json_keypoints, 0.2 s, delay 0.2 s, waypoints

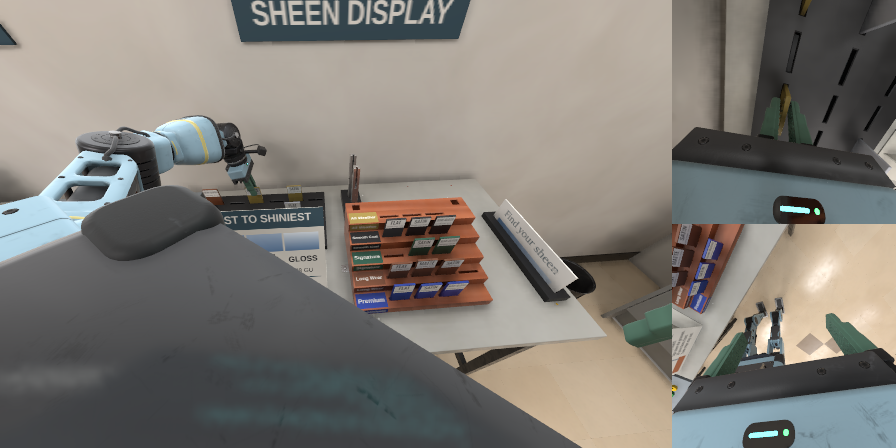R 317 -235 345, 0 0 -100, 1 -100 0, 110. L 453 644 76, 10 -13 -99, -79 -61 0, 13. Base. Head 33 47. Camera 84 44 588, 57 38 -73, 55 -83 0
{"right": {"points": [316.9, -235.7, 464.6, 316.4, -170.2, 344.9, 317.6, -300.2, 344.3]}, "left": {"points": [441.2, 658.7, 194.9, 439.9, 633.5, 76.4, 466.1, 653.8, 76.4]}, "base": [0.0, 0.0, 0.000], "head": [0.585, 0.823]}

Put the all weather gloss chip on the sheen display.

{"right": {"points": [316.6, -235.4, 463.5, 316.0, -169.9, 343.8, 317.2, -299.9, 343.2]}, "left": {"points": [440.6, 659.0, 196.8, 445.0, 637.5, 78.4, 461.0, 649.9, 78.4]}, "base": [0.1, -0.1, 0.000]}
